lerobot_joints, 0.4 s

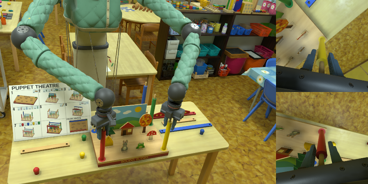R joints 69 27 -88 68 -105 76 18, 929 -152 198, 0 0 -100, 42 -91 0, 34. L joints 70 29 -90 66 77 -74 -17, 943 193 199, 0 0 -100, 84 55 0, 34. Torso joints 911. Camera 1790 -391 1006, -77 35 -53, 35 93 11
{"right_j1.pos": 69.1, "right_j2.pos": 26.9, "right_j3.pos": -87.9, "right_j4.pos": 68.3, "right_j5.pos": -105.3, "right_j6.pos": 76.0, "right_j7.pos": 18.0, "right_grip.pos": 31, "left_j1.pos": 70.5, "left_j2.pos": 28.6, "left_j3.pos": -89.6, "left_j4.pos": 66.2, "left_j5.pos": 77.3, "left_j6.pos": -74.4, "left_j7.pos": -17.3, "left_grip.pos": 31, "t1.pos": 910.6}

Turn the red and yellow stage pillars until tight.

{"right_j1.pos": 70.8, "right_j2.pos": 26.9, "right_j3.pos": -91.0, "right_j4.pos": 68.2, "right_j5.pos": -103.2, "right_j6.pos": 74.4, "right_j7.pos": -32.8, "right_grip.pos": 31, "left_j1.pos": 69.1, "left_j2.pos": 28.6, "left_j3.pos": -87.1, "left_j4.pos": 66.3, "left_j5.pos": 75.5, "left_j6.pos": -75.6, "left_j7.pos": 33.6, "left_grip.pos": 31, "t1.pos": 910.8}
